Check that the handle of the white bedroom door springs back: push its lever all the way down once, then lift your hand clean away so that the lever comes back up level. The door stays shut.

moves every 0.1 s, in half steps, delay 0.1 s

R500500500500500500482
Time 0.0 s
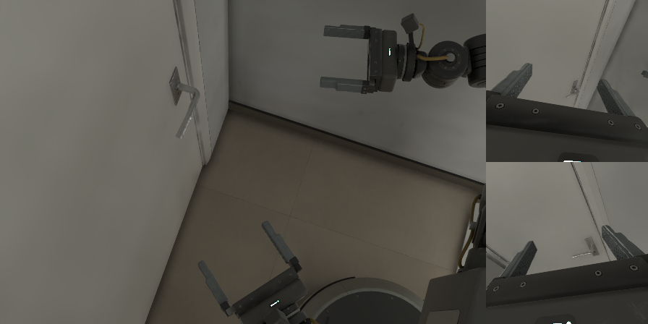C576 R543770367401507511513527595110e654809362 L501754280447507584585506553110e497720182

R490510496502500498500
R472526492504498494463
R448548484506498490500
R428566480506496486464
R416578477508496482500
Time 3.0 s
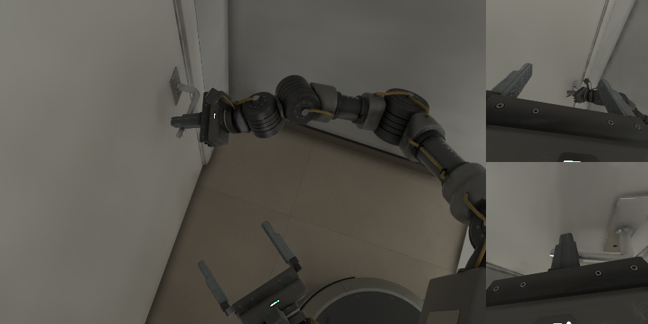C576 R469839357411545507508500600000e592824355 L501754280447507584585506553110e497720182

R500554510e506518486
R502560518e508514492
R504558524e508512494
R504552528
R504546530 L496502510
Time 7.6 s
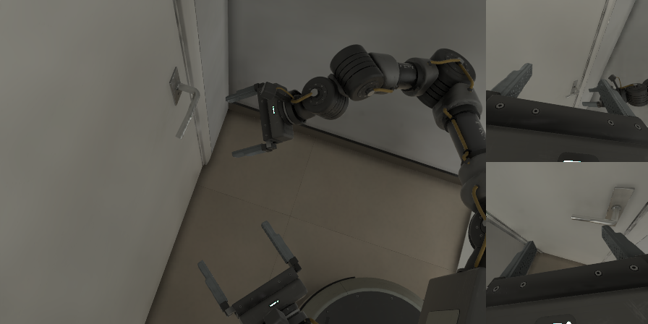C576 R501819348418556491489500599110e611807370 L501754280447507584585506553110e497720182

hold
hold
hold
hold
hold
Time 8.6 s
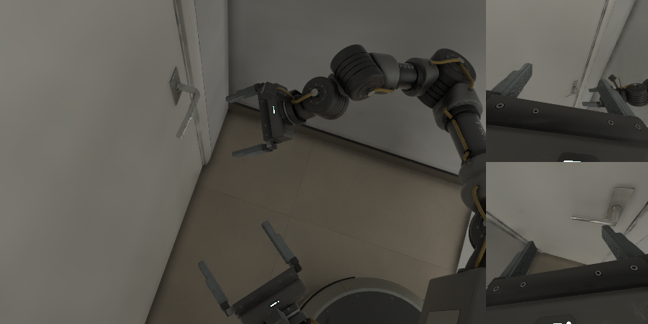C576 R501819348418556491489500599110e611807370 L501754280447507584585506553110e497720182

done
